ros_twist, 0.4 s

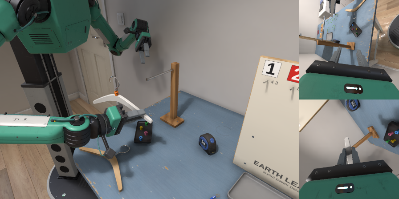R 466 -338 194, 74 65 -15, -42 28 -87, 17. L 431 70 266, 20 -75 -63, -49 48 -73, 50. Camera 572 -858 554, -12 86 -50, 99 11 -4

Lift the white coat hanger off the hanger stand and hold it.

right_twist: {linear: {x: -0.016, y: 0.005, z: -0.019}, angular: {x: 0.11, y: -0.03, z: 0.43}}
right_gripper: {position: 0.000}
left_twist: {linear: {x: -0.014, y: -0.226, z: -0.050}, angular: {x: 0.17, y: -0.80, z: -0.54}}
left_gripper: {position: 0.050}
